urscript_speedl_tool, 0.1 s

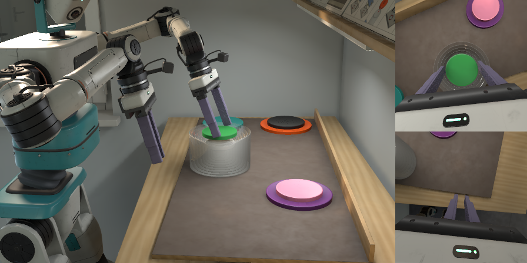R -105 432 1116, 25 97 -3, -10 0 -100, 20. L 60 466 1426, 33 94 -11, -33 0 -95, 102. Base. Camera 603, -1 32 95, 100 2 0

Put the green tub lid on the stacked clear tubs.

speedl(in_tool([0.000, 0.000, 0.000, 0.00, 0.00, 0.00]), a=5) # right
rq_move(214) # right
speedl(in_tool([-0.022, -0.001, 0.041, 0.00, 0.00, 0.00]), a=5) # left
rq_move(31) # left
set_base([0.000, 0.000, 0.00])
